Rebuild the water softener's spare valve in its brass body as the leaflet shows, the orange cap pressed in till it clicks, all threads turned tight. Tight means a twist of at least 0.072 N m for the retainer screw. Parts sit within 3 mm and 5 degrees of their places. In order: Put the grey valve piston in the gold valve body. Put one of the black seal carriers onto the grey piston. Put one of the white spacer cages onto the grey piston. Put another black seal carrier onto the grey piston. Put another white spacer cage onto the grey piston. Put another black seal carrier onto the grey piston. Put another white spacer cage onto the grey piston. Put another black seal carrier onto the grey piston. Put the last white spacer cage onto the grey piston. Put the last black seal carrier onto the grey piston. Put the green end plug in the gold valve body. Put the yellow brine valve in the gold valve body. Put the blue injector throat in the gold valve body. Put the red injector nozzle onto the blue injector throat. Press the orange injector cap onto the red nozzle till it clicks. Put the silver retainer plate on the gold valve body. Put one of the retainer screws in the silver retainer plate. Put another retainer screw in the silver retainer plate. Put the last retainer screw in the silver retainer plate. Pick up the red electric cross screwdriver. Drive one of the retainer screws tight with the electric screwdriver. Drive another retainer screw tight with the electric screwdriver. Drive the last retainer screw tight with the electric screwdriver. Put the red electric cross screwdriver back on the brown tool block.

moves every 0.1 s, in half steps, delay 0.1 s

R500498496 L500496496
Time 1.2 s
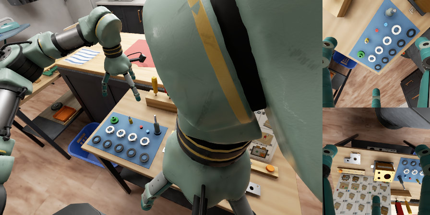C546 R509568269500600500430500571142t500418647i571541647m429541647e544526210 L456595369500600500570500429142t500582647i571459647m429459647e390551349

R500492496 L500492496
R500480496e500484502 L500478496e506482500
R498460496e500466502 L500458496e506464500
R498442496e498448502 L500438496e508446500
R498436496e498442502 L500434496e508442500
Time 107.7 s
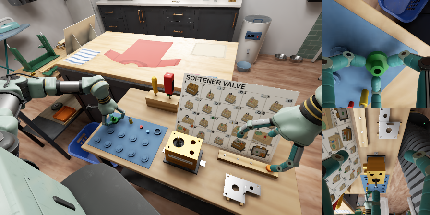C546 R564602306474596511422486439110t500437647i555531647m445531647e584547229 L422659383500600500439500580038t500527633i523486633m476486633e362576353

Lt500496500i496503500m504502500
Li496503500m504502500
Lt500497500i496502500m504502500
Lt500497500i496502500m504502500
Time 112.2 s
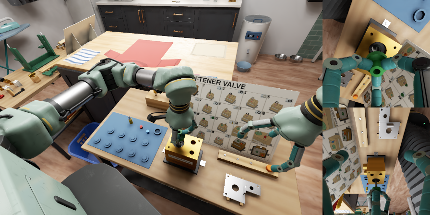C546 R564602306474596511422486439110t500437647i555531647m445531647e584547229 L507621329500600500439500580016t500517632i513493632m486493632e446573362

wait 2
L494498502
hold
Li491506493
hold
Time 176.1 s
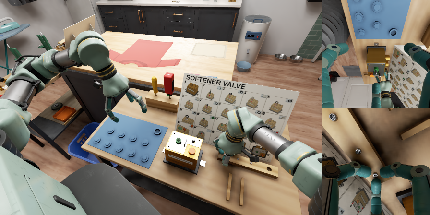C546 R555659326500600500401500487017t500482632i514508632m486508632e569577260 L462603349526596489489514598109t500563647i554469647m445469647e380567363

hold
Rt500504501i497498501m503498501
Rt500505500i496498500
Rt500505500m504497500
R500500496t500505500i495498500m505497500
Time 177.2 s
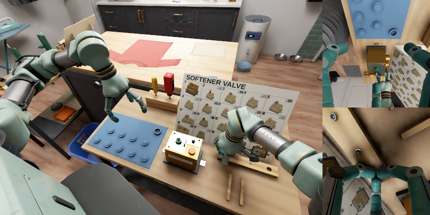C546 R555659326500600500401500487004t500489633i508505633m491505633e569577260 L462603349526596489489514598109t500563647i554469647m445469647e380567363

R500496496t500503498
R498482496
R494462498
R484434499500498500500t500503498i496498497
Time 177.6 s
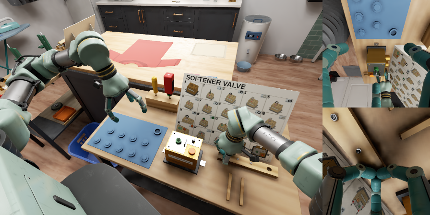C546 R555658325500600500401500487003t500490632i508505632m491505632e569577260 L462603349526596489489514598109t500563647i554469647m445469647e381567363

R472414502500496500500
R454400505500494500500t500504498i495497496m506497496
R439396509500494500500
R425396512500492500500
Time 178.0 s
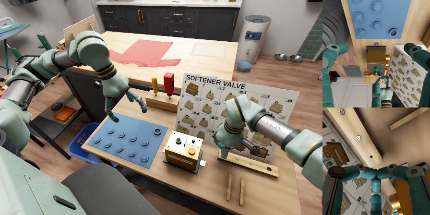C546 R550644326500600500401500485003t500490632i508505632m492505632e570569260 L462603349526596489489514598109t500563647i554469647m445469647e380567363

R419402511500492500500
R419416511
R425434510500494502500
R441452509
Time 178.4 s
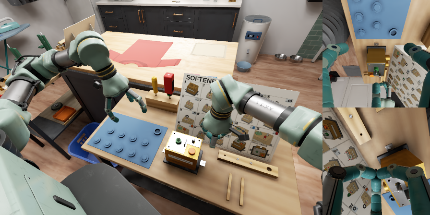C546 R537628329501600500402501481003t500491632i508505632m492505632e567559265 L462603349526596489489514598109t500563647i554469647m445469647e380567363

R456470505500496502500
R464488504
R470506500500498500500
R478522499
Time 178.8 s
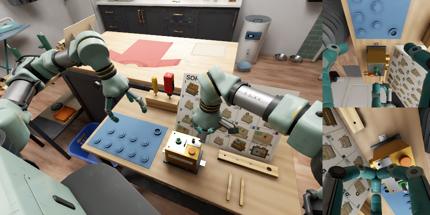C546 R529624330500600500402500479003t500491632i508505632m492505632e564555269 L462603349526596489489514598109t500563647i554469647m445469647e381567364

R488532499
R496526498
R500514498
hold
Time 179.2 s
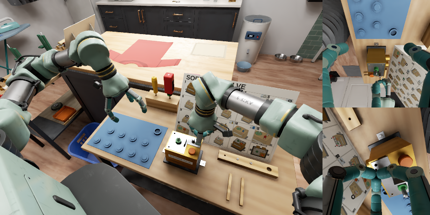C546 R527629331500600500402500479003t500491632i508505632m492505632e562558271 L462603349526596489489514598109t500563647i554469647m445469647e381567364

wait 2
R500504496
R502510494
R502514494
R502514496
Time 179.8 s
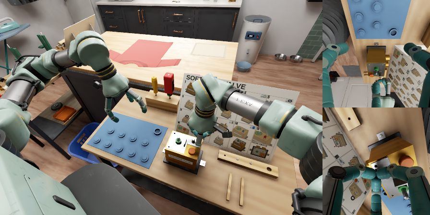C546 R527630331500600500402500479003t500491632i508505632m492505632e563559271 L462603349526596489489514598109t500563647i554469647m445469647e381567363

R500512496
R500510498
hold
hold
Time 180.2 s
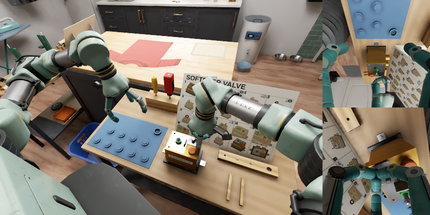C546 R527632330500600500402500479003t500491632i508505632m492505632e563561271 L462603349526596489489514598109t500563647i554469647m445469647e381567363

hold
R500498496
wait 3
R498500496
R498502498
hold
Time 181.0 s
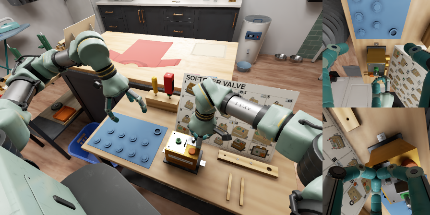C546 R527633330500600500402500479003t500491632i508505632m492505632e563561271 L462603349526596489489514598109t500563647i554469647m445469647e381567363

hold
R500498496
hold
Rt500504497m505496496
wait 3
R500500496
hold
hold
R500498496t500502498i497499498m503498498
Rt500500501i500500501m501500500
Rt500498500i501501500m499501500
Rt500497500i503502500m497502500
Rt500495500i504502500m496502500
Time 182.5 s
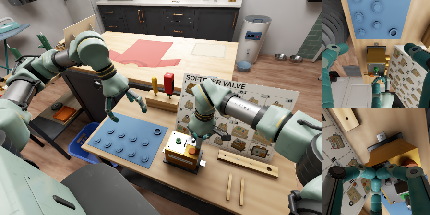C546 R527633331500600500402500479003t500490633i508505632m491505633e563562271 L462603349526596489489514598109t500563647i554469647m445469647e381567364

R500494496t500493500i507504500m494503500
R502476496m495503500
R504458496
R512450495
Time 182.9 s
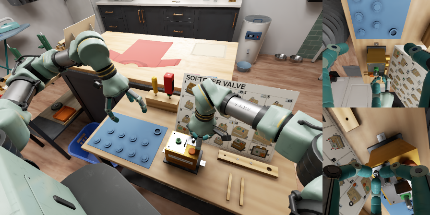C546 R527633330500600500402500479017t500483633i514508632m486508632e563561271 L462603349526596489489514598109t500563647i554469647m445469647e381567364

R521456491
R533476488500502500500
R539494486
R551514483500504500500
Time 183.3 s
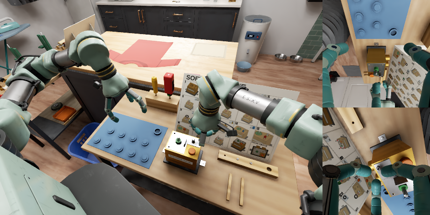C546 R530626330500600500402500479020t500482633i515509632m484509633e564556269 L462603349526596489489514598109t500563647i554469647m445469647e381567363

R561526481
R577542476500504500500
R590556473500506500500
R600570472500506500500
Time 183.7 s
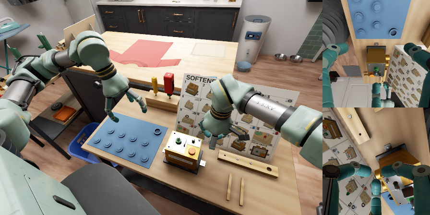C546 R539630327500600500402500481020t500482633i515509632m484509633e568559264 L462603349526596489489514598109t500563647i554469647m445469647e381567363

R600576472500506500500
R596578473500506500500
R588572475500506500500
R571558480502506498500
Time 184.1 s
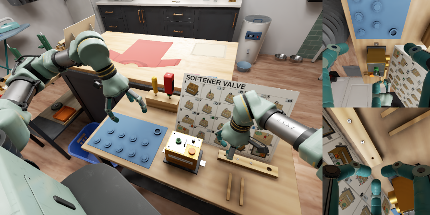C546 R556642323500600500401499484020t500482633i515509632m484509633e573566257 L462603349526596489489514598109t500563647i554469647m445469647e380567363

R551542483502504498500
R529524490
hold
hold
